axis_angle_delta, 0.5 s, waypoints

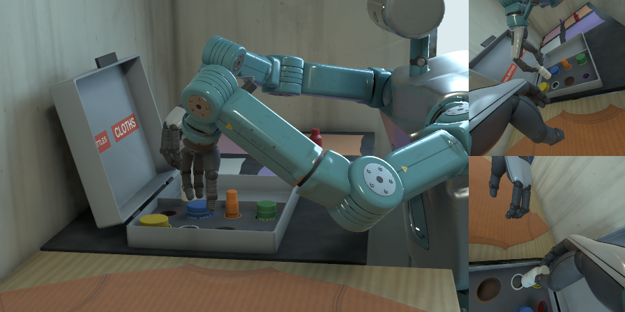R 637 125 162, 0 -1 -100, 85 53 0, 14, tips 16 30 125, 21 59 126, 4 59 125. L 603 317 153, -1 0 -100, -34 94 0, 60, tips 15 -9 124, 21 -83 126, 4 -84 126. Base. Camera 571 1521 540, -2 -97 -25, -100 3 -3

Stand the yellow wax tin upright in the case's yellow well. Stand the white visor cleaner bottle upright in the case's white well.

right position: 0.3 0.5 -4.8; rotation: 0.97 -0.20 0.10 0.6; gripper: 0.0; thumb: 0.2 1.3 -0.3; index: -0.1 -1.0 -0.3; middle: 0.0 -0.3 -0.1
left position: 0.0 0.0 0.1; rotation: 0.95 -0.32 0.00 0.5; gripper: 6.0; thumb: 0.0 0.0 0.0; index: 0.0 0.0 0.0; middle: 0.0 0.0 0.0
base: 0.0 0.0 0.0
